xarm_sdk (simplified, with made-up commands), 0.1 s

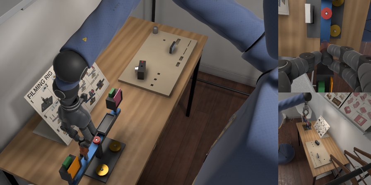R 567 250 256, -3 0 -100, -96 -28 3, 9, tips 0 -16 176, 15 14 178, -15 17 178. Base. Camera 21 590 1156, 43 -52 -73, -77 -64 0
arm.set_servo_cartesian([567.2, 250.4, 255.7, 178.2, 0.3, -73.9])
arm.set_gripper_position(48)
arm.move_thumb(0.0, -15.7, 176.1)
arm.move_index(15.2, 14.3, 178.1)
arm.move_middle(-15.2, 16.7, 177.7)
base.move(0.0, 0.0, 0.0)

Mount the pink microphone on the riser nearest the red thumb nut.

arm.set_servo_cartesian([566.8, 250.5, 255.6, 178.2, 0.3, -73.9])
arm.set_gripper_position(35)
arm.move_thumb(0.0, -15.8, 176.1)
base.move(-0.1, 0.1, 0.0)
